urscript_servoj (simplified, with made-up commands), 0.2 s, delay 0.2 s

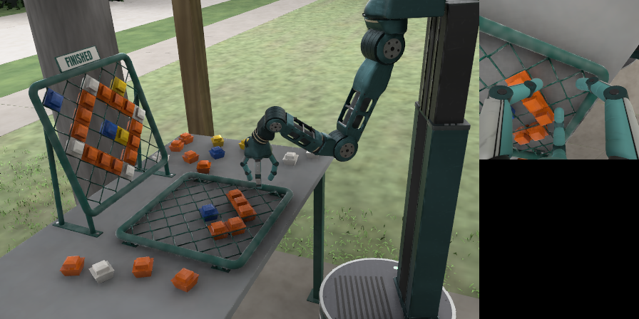R joints -22 17 111 -30 -98 -141, 476 105 83, 0 1 -100, -88 47 0, 62, tips 0 -39 152, 34 20 152, -34 20 152. Torso joints 645. Base. Camera 335 1429 803, 14 -89 -43, -99 -12 -7
servoj([-0.3879, 0.2894, 1.9380, -0.5181, -1.7119, -2.4671])
rq_move(148)
set_thumb([0.000, -0.039, 0.152])
set_index([0.034, 0.020, 0.152])
set_middle([-0.034, 0.020, 0.152])
set_torso([0.645])
set_base([0.000, 0.000, 0.0000])

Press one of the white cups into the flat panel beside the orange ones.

servoj([-0.1894, 0.1248, 2.1764, -0.5289, -1.7782, -2.5182])
rq_move(147)
set_thumb([0.000, -0.039, 0.153])
set_index([0.035, 0.020, 0.152])
